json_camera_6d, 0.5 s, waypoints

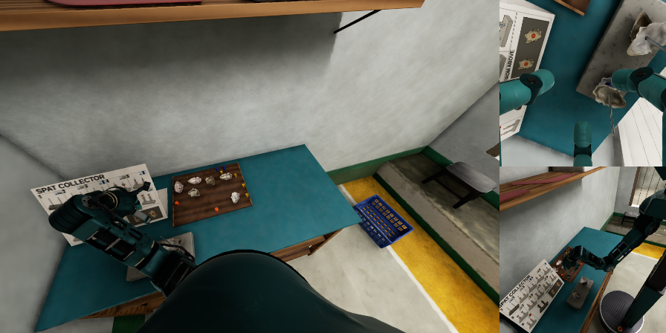R -403 179 591, -5 58 81, 21 80 -56, 60, tips 0 -38 152, 33 19 153, -34 19 152. Base. Camera 826, 0 -64 -77
{"arm": {"position": [-0.403, 0.179, 0.591], "rotation": [0.976, -0.143, 0.167, 0.213, 0.804, -0.556], "gripper": 0.060, "thumb": [0.000, -0.038, 0.152], "index": [0.033, 0.019, 0.153], "middle": [-0.034, 0.019, 0.152]}, "base": [0.000, 0.000, 0.000]}

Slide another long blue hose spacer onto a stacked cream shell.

{"arm": {"position": [-0.346, 0.078, 0.639], "rotation": [0.993, 0.118, 0.018, -0.089, 0.837, -0.539], "gripper": 0.044, "thumb": [0.000, -0.030, 0.152], "index": [0.026, 0.015, 0.153], "middle": [-0.027, 0.015, 0.152]}, "base": [0.000, 0.000, 0.000]}
